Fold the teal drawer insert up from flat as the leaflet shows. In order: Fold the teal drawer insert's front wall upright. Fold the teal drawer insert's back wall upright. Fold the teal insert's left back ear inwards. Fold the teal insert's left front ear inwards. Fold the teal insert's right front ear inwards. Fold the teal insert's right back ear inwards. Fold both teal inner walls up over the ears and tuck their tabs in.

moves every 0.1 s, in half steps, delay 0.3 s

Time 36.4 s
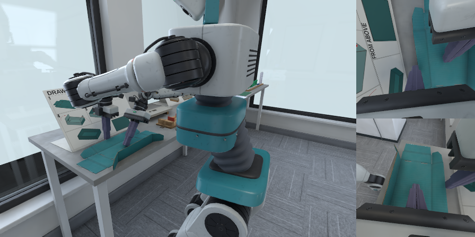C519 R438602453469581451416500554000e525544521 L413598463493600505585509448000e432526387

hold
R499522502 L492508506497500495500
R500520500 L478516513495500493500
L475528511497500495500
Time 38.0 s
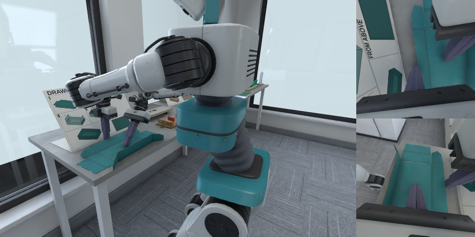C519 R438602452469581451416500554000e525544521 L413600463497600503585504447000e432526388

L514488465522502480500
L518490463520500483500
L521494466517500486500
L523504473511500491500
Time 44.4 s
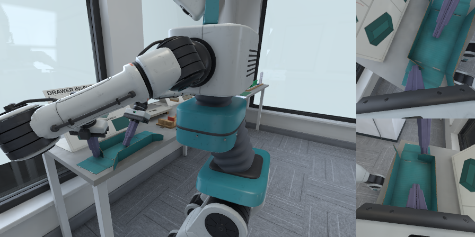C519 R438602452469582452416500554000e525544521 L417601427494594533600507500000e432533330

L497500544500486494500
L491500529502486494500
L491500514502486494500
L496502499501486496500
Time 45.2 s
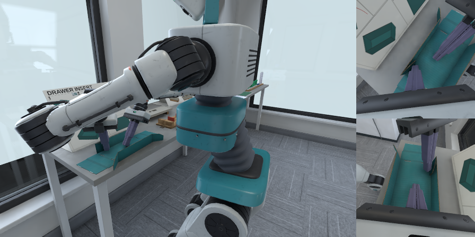C519 R438602452469582452416500554000e525544521 L420601441495594533598498522000e430538345

L491472448498488490500
L523444457496490489500
L548442459493490486500
L563456459492490485500
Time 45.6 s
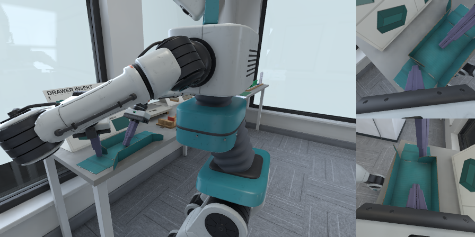C519 R438602452469582452416500554000e525544521 L418599426495594532594494532000e433536331

L576474460491488482500
L585490462488486480500
L588498464488484480500
L582508468490486481500
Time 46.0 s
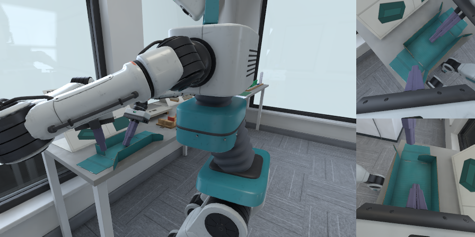C519 R438602452469582452416500554000e525544521 L429588417502596529591486540000e434531324

L552540479493492486500
L515566492496494492500
L461556496503492503500
L422532497508490512500
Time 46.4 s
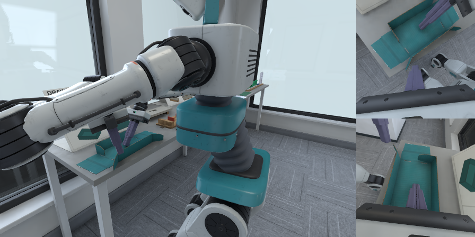C519 R438602452469582452416500554000e525544521 L447589410512597523583477551000e436531320

L419516512508488512500
L435512534506486508500
R503512500501500498500 L457508550503486505500
L478504560503488505500
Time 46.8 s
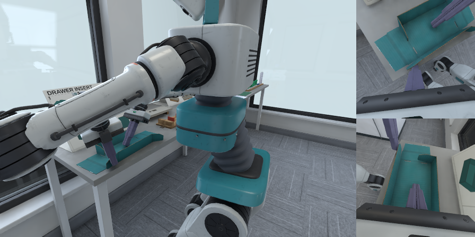C519 R438602452469582452416500554000e525544521 L437599409507596526580479556000e439533316

L502502562503488503500e483516554
L519502558501488498500
L535500545498488496500
L545500533498488493500
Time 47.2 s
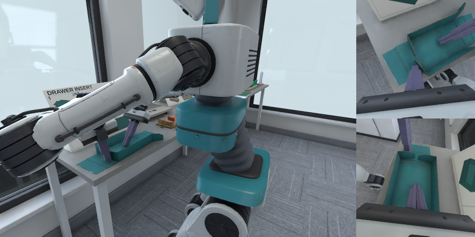C519 R438602452468582452416500554000e525544521 L430601420501596529575480563000e436537324

L543500518498488493500
L535502506498488493500
L518502500500488494500
L498500499501488496500
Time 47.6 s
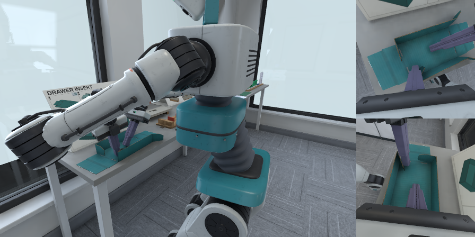C519 R438602452468582452416500554000e525544521 L438601429502596528568478570000e434541335

L468500489501488498500
L435500474502488501500
L441502455501488498500
L465502449501488496500
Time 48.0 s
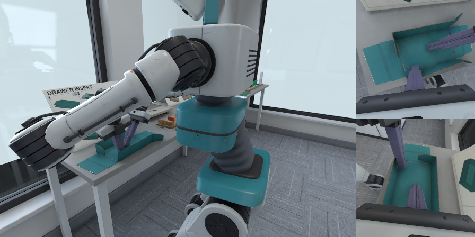C519 R438602452468582452416500554000e525544521 L440601429503596529560476576000e434542336

L484500466
hold
L498502499
hold
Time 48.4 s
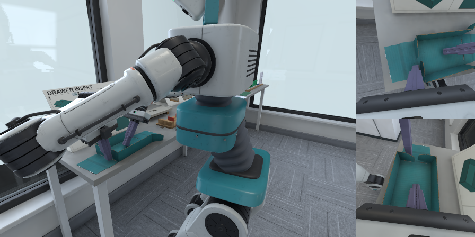C519 R438602452468582452416499554000e525544521 L429601420501596529553474581000e436539326

hold
hold
R522474511511504491500 L497456497497500497500
R546436523519510484500 L494416498494500498500
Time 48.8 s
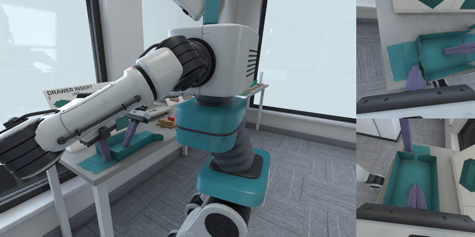C519 R438602452468582452416499554000e525544521 L429601419501596530553474581000e437538325

R560420525519514484500 L500426528498498506500
R576436522517518480500 L510460566503498515500
R591464517514522478500 L513496584504500519500
R603486511509526477500 L512528578504500519500
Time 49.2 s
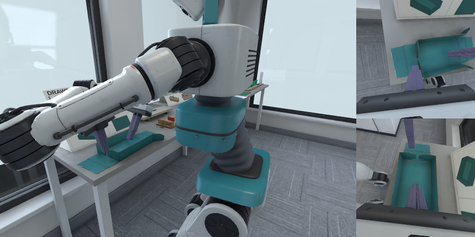C519 R445593455472588461419500559000e525540524 L428589419501596528552476582000e434535326

R610498509505528475500 L510562550505498512500
R607508509504528477500 L507586519
R578542513503520484500 L503570503
R544570519503510490500 L498538499
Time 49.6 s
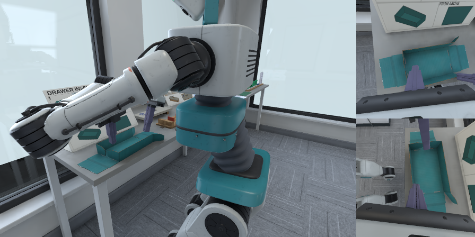C519 R465587459481594473431506572000e530533529 L431591436488595530555481581000e431538341

R521552515 L498516499
hold
hold
R500500500
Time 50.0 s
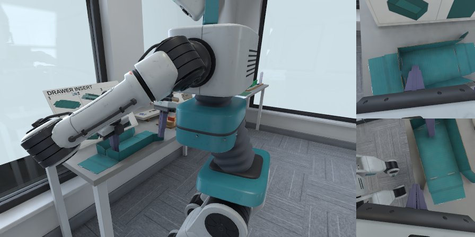C519 R480597462488597478442511581000e540535531 L431603437488594531554480582000e434544342

R498502506500502500500
R489508538503508505500
R476514569505516512500
R459514564505518512500
R441512542505516510500
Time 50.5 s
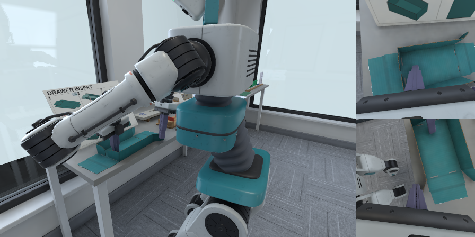C519 R480597463488597478442511581000e541535531 L431603437487594531554480581000e434544342

R435508515503516505500
R439506495502516504500
R447502473500514503500e446514480
R457500455499514502500e443514478
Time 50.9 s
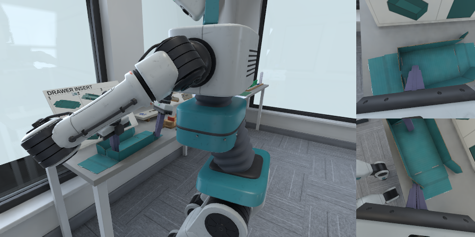C519 R473600475478596483451504587000e545535533 L431603437487594531554480582000e434544341

R474500444496514499500
R492500441494512495500
R502500454494512495500
R506500471495514496500
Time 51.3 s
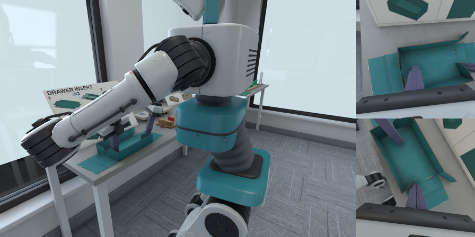C519 R459601470474596486462503593000e534538528 L431603437487594531554480582000e434544341

R504500485495514496500
R502500501497512497500
R498502533497512500500
R500500562499514504500
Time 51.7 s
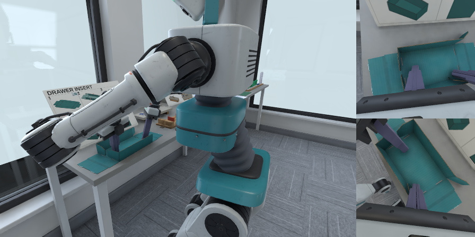C519 R459601460476596485472508596000e527542524 L431603437487594531554480581000e434545342

R516500571499514502500
R531496566497514497500
R509468555497512500500
R473440545500510503500
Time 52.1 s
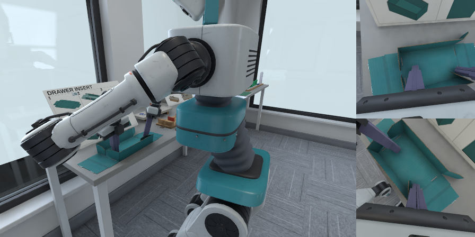C519 R459601467474596486483510598000e532541526 L431603437487594531554480581000e434545341

R447440541500512503500
R432456540500514503500
R421474541499514502500
R415488538497514500500
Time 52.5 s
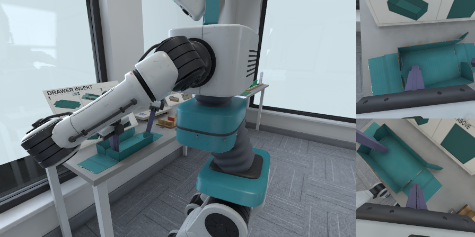C519 R460594479472595487492511599000e539536531 L431603437487594531554480582000e434545341

R414498537499514502500
R418506535497514503500
R445538522499510502500
R482566509500506503500
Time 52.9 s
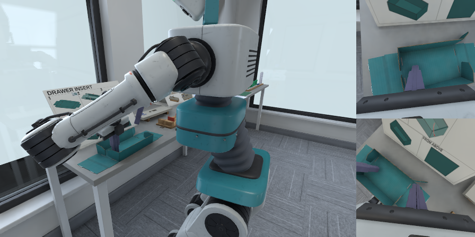C519 R443587488471595489502513599000e529533529 L431603437487594531554480582000e434545341

R535558508499506502500
R573534512497510500500
R582518490497510500500
R572514461498510499500
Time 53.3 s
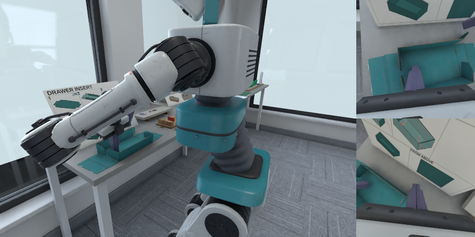C519 R431594493469595489510514599000e523536524 L431603437488594531554480581000e434545341

R548510441497510497500
R521508434496510499500
R499506436496510499500e472512484
R480502444495510496500
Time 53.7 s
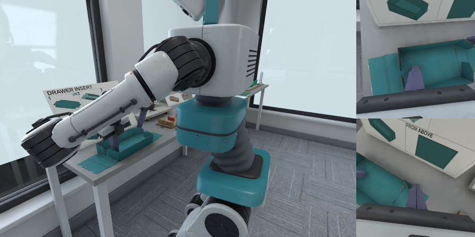C519 R447600490468594490517516597000e536539529 L431603437487594531554480582000e434545341

R458500457497510497500
R445500469496510499500
R453500484496510499500
R470500495496510499500
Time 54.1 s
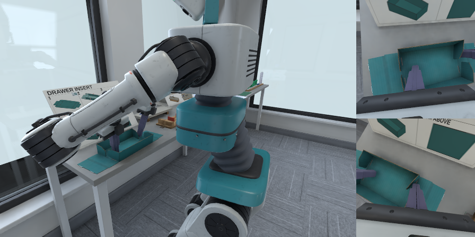C519 R448601477468594490525518595000e531542525 L431603437487594531554480582000e434544341

R483500501497512500500
R500500503497510500500
R537500513497510500500
R566500524496512499500
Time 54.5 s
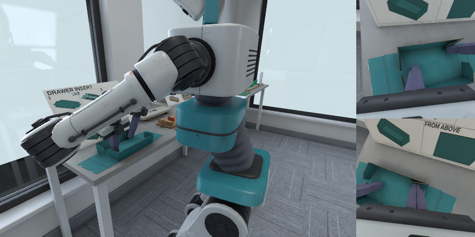C519 R439601472469595490533521592000e522543520 L431603437487594531554480581000e434544341

R559502542496510499500
R535502551496508499500
R516500534498506499500
R505500512
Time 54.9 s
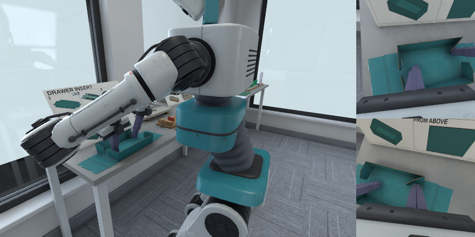C519 R446600475468594490541523588000e529544523 L431603437487594531554480581000e434544341

hold
hold
hold
hold
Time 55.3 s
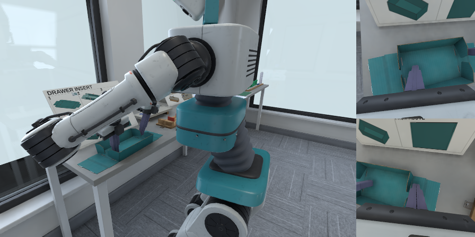C519 R451600482468594490545524586000e537542527 L431603437487594531554480581000e434544341

hold
R500470503500500494500 L508466494494500495500
R500438506502502488500 L517426486489500491500e477464518
R486434504503502487500 L520418464488500492500e477456502
